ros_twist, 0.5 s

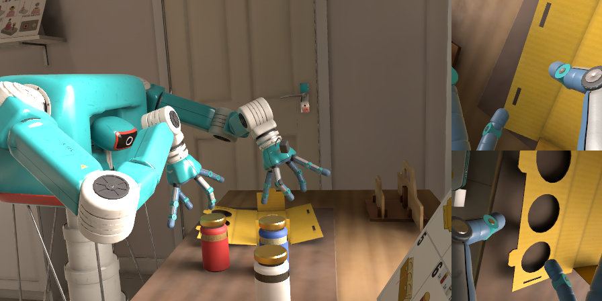R 354 -70 76, 28 20 -94, 87 -47 16, 59, tips 0 -36 123, 96 0 108, 0 36 123, -95 0 109. L 576 12 85, 45 -14 -88, -34 -94 -2, 60, tips 0 37 123, 93 0 111, 0 -36 123, -97 0 108. Base. Camera 659 -994 364, -24 96 -16, 97 23 -7

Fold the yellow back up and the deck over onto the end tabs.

right_twist: {linear: {x: -0.037, y: 0.002, z: -0.015}, angular: {x: -0.11, y: 0.06, z: 0.09}}
right_gripper: {position: 0.059}
right_thumb: {thumb_x: 0.000, thumb_y: 0.000, thumb_z: 0.000}
right_index: {index_x: 0.000, index_y: 0.000, index_z: 0.000}
right_middle: {middle_x: 0.000, middle_y: 0.000, middle_z: 0.000}
right_ring: {ring_x: 0.000, ring_y: 0.000, ring_z: 0.000}
left_twist: {linear: {x: 0.064, y: -0.033, z: -0.030}, angular: {x: 0.06, y: 0.17, z: -0.21}}
left_gripper: {position: 0.060}
left_thumb: {thumb_x: 0.000, thumb_y: 0.000, thumb_z: 0.000}
left_index: {index_x: 0.000, index_y: 0.000, index_z: 0.000}
left_middle: {middle_x: 0.000, middle_y: 0.000, middle_z: 0.000}
left_ring: {ring_x: 0.000, ring_y: 0.000, ring_z: 0.000}
cmd_vel: {linear: {x: 0.000, y: 0.000}, angular: {z: 0.000}}
